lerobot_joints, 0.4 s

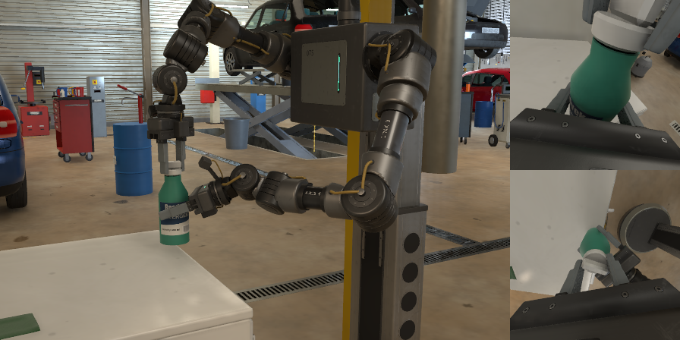R joints 109 -11 -126 69 -57 32 -121, 575 20 214, 0 1 -100, -91 -42 0, 42. L joints 30 22 -67 103 16 -41 35, 587 13 107, 81 -47 -35, -50 -87 0, 70. Torso joints 838. Camera 984 1262 434, -45 -88 -17, -89 45 0
{"right_j1.pos": 109.5, "right_j2.pos": -11.1, "right_j3.pos": -126.3, "right_j4.pos": 69.4, "right_j5.pos": -57.2, "right_j6.pos": 31.5, "right_j7.pos": -121.1, "right_grip.pos": 38, "left_j1.pos": 30.0, "left_j2.pos": 22.1, "left_j3.pos": -66.6, "left_j4.pos": 102.9, "left_j5.pos": 16.3, "left_j6.pos": -41.0, "left_j7.pos": 35.1, "left_grip.pos": 64, "t1.pos": 837.9}

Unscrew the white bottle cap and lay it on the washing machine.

{"right_j1.pos": 111.9, "right_j2.pos": -12.6, "right_j3.pos": -130.9, "right_j4.pos": 70.6, "right_j5.pos": -51.9, "right_j6.pos": 34.5, "right_j7.pos": -142.5, "right_grip.pos": 29, "left_j1.pos": 30.0, "left_j2.pos": 22.2, "left_j3.pos": -66.6, "left_j4.pos": 102.9, "left_j5.pos": 16.2, "left_j6.pos": -40.8, "left_j7.pos": 35.2, "left_grip.pos": 54, "t1.pos": 838.2}
